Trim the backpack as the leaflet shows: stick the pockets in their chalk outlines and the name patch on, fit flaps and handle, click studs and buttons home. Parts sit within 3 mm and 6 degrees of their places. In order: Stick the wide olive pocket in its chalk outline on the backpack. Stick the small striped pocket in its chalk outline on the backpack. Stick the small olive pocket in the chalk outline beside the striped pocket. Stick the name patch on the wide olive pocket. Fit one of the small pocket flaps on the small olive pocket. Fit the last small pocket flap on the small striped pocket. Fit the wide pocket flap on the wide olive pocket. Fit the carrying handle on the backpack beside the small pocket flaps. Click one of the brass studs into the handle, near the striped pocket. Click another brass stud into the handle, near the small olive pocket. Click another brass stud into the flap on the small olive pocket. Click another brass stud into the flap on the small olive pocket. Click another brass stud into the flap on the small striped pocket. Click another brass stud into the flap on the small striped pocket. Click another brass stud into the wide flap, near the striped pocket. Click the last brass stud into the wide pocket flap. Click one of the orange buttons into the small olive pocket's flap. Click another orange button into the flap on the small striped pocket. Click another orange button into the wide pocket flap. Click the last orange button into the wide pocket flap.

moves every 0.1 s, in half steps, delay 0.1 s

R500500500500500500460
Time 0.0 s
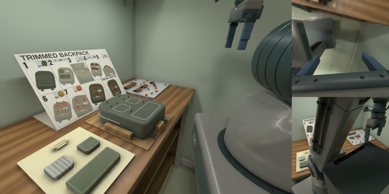C523 R574505373500600500523500597110e591418292

R490506493500496500500
R473514483500492500500
R450524470500484500500
R430534457500476500500
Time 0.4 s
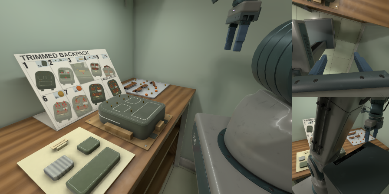C523 R569508370500600500516500599070e591418291

R415540450500472500500
R411544446500470500500
R408544447500468500500
R406544453499468502500
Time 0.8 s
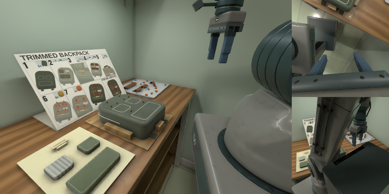C523 R550517359501600500495500600070e589417293

R401544467499468502500
R392546482499470502500
R387544486500470500500
R386542481500470500500
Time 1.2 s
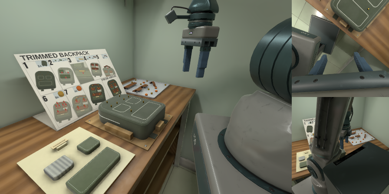C523 R528527354501600500473501596070e572412303

R388540467500470503500
R385540455500470503500e321494459
R388542443500470503500e331506444
R395548430502470501500
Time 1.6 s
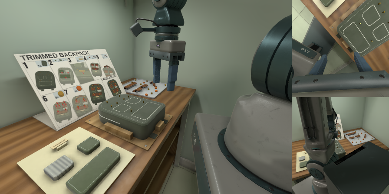C523 R505535345501600500452501588070e537410297

R410546424500468503500
R420544419499468502500
R429544417499468502500
R439544417499468502500
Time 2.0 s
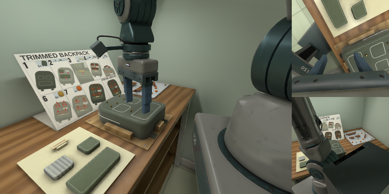C523 R488545328501600501434500575070e520414290

R442544422498468503500
R431542431498470503500e439530469
R417544441499470502500e430538467
R413546446500470500500
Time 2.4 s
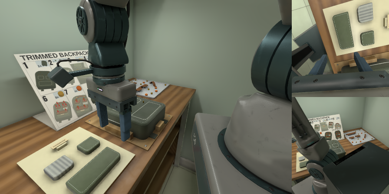C523 R474555314501600500419500558070e507420283

R428544456499476502500
R451540473499486502500
R473530486499494502500
R489516495
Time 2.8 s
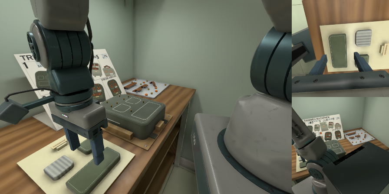C523 R463563307501600500412501548070e496427281

hold
hold
hold
R508516506
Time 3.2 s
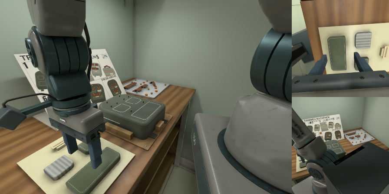C523 R462564307500600500412500548070e496428282

R519534511500502500500
R523550516500504500500
R520556514500504500500
R513546506
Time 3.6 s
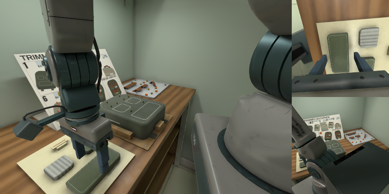C523 R466573310500600500413500550070e490432289

R504528501
R501510498
hold
hold
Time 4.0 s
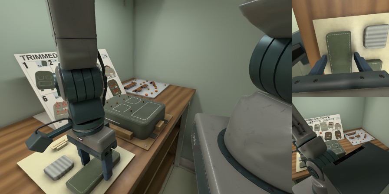C523 R467577310500600500413500550070e487434292

R500500500500500500476
hold
hold
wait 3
R499484502
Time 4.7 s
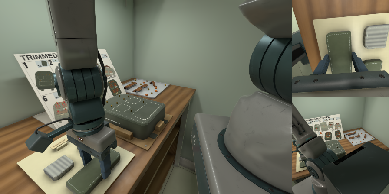C523 R467577310500600500413500550057e487434292

R500464503
R510442514e547462472
R519430528e558456480
R530428551e562454500
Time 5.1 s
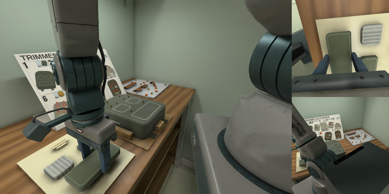C523 R468568312500600500413500550057e496427288

R541434571e561458518
R549450584500500500500e550468533
R552464589
R554476593
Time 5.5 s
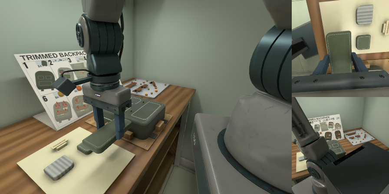C523 R477555326499600500413500550057e507420294

R558484595
R559490596
R556492594
R553494591e504506547
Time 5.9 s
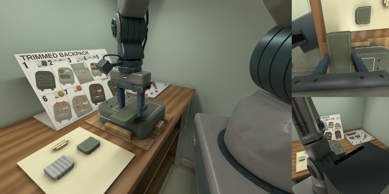C523 R489552346500600499413500550057e511419306

R550496585e499508543
R538504564
R523512541
R510510517
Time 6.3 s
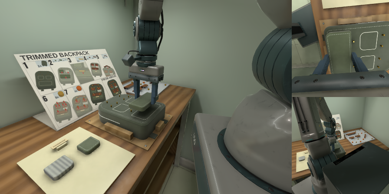C523 R499552362500600499413500550057e510421314

R504504505
hold
hold
R500510497
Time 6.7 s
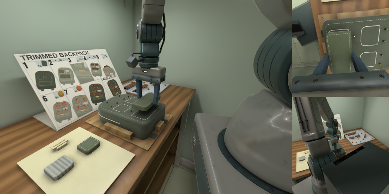C523 R500553363500600500413500550057e510421315

R502522497
R501530498
R500530500
R500524500
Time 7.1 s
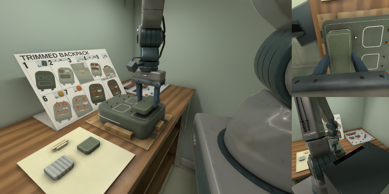C523 R500558363500600500413500550057e507424319

R500516500
R500510500
R500508500
hold
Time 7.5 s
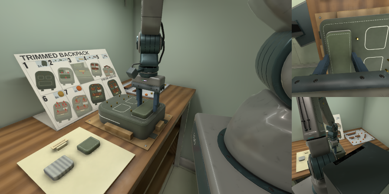C523 R500561363500600500413500550057e506425321

hold
R499500502
hold
hold
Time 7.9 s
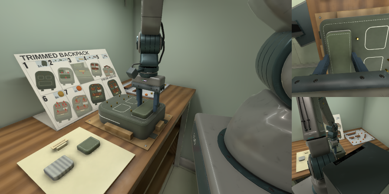C523 R500561363500600500413500550057e506425321

hold
R500500500
hold
hold
hold
R500500500500500500511
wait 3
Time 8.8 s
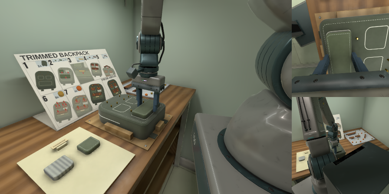C523 R500561363500600500413500550068e507425321

hold
R500486500
R501466498
R484464484502510501500
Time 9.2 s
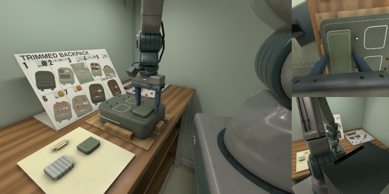C523 R500557363500600500413500550068e508423318

R458480458500526500500
R435494439500542500500
R425498432500556500500
R423498428500562500500e461512423
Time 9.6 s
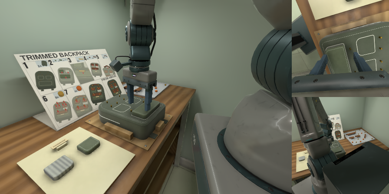C523 R488555352500600501431499572068e505422306

R422500427498564499497e461516421
R421504424500566500497e462520422
R422506427499566502500e463524425
R423512428499566502500e462530426
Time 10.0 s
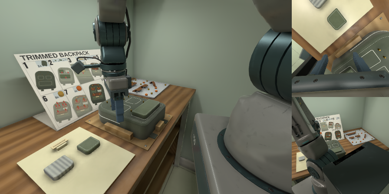C523 R471555337500600500471500596065e497426289

R423520428500566500500
R423526428500564500500
R425530430499564502500
R427532434499564502500
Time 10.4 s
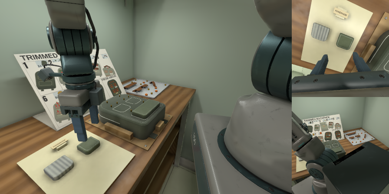C523 R455560322500600500518500598065e488435274

R432534437499562502500e467558432
R445534449499546502500
R467534467499524502500
R485524487499508502500
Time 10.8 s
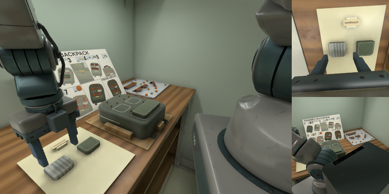C523 R444567311500600500549500587065e482446263

R495512497500502500500
hold
hold
hold
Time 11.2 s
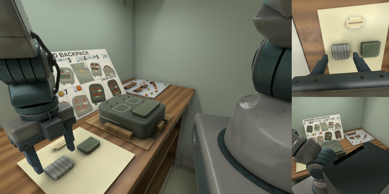C523 R443569311500600500550500586065e482447263

hold
R500512500
R502524501
R500532503
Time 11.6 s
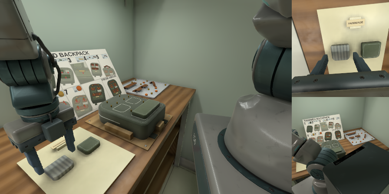C523 R443571311500600500550500587065e480448263

R500530500
R500524500
R500516500
R502508501
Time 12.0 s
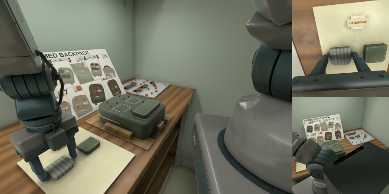C523 R443577311500600500550500587065e478451265

hold
hold
R500500500500500500477
hold
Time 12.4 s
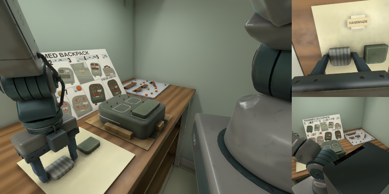C523 R443577311500600500550500587054e477451265

hold
hold
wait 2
R500482500
R502464504
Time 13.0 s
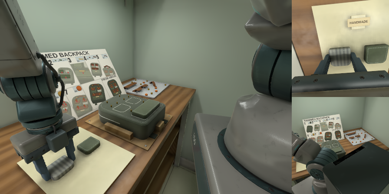C523 R443576311500600500550500587053e478450265

R510448517e524470500
R519442536e525464510
R533444558e522462528
R544450576e517464542
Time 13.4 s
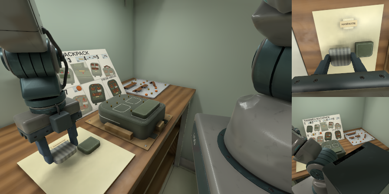C523 R447564318500600500550500587053e483443267

R547456585e514468549
R547460585e513472551
R551466587e509478553
R551474590e505484555
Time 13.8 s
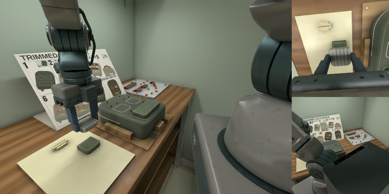C523 R458556336500600500550500587053e486436278

R550482592e500490562
R552490593e497496564
R553496594e494502567
R553498594e495506570
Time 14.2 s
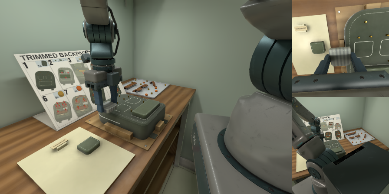C523 R469553355500600500550500587053e486435292

R553500591e496508571
R553502591e496510571
R551504587e496514571
R545506581e498516565
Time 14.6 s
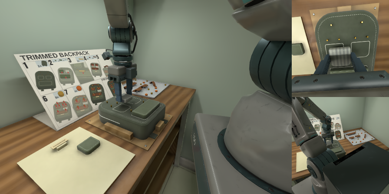C523 R480554374500600500550500587053e485438307

R534510559e499516550
R521514537
R508510516
hold
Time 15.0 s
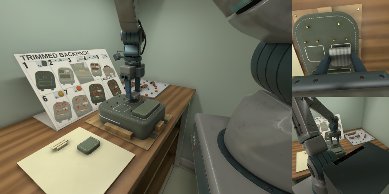C523 R485556383500600500550500586053e485440315

hold
hold
R500512500
R501524498
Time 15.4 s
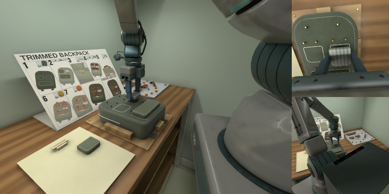C523 R485557383500600500550500587053e484441316

R501524498
R500518500
R500512500
R500510500
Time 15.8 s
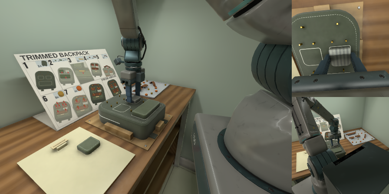C523 R485561383500600500550500586053e483443318

hold
hold
R500500500
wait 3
R500500500500500500511
hold
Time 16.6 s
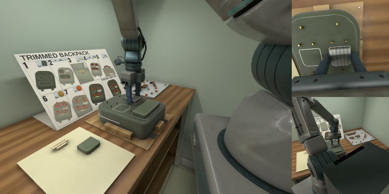C523 R485561383500600500550500586058e483443318

hold
hold
R500492500
R500472500
R494462488
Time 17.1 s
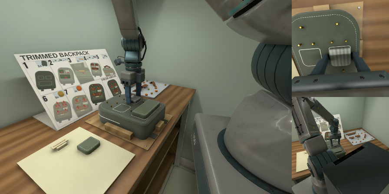C523 R485560383500600500550500587064e484441317

R479472461
R461490433
R451496416e495488431
R449498410e496490423
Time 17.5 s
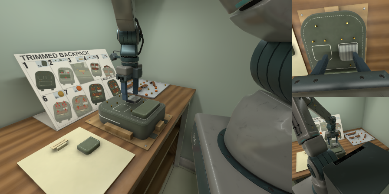C523 R479555373500600500550500587064e485437306

R447498409e502490425
R447498409500500500503e504492429
R449500410e505494430
R450506408e503500433
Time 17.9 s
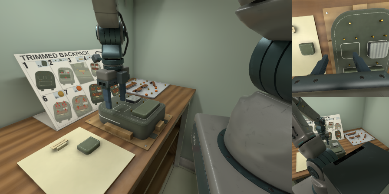C523 R468554354500600501550499587067e486435290

R450518411e497510442
R453534418e489518450
R458550428e479528463
R468556445e475532477
